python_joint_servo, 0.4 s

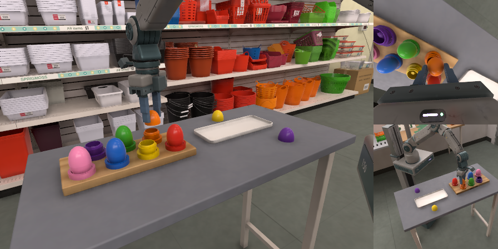R joints -15 54 -39 77 35 61 -29, 672 -72 99, 0 -1 -100, 0 -100 1, 42. Torso joints 537. Base. Camera 291 424 304, 44 -82 -36, -89 -46 -4
arm.servo_j([-0.269, 0.942, -0.672, 1.348, 0.609, 1.057, -0.497])
arm.gripper.move(0.042)
torso.move(0.537)
base.move(0.000, 0.000, 0.000)

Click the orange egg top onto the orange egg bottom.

arm.servo_j([-0.281, 0.944, -0.668, 1.349, 0.609, 1.054, -0.484])
arm.gripper.move(0.039)
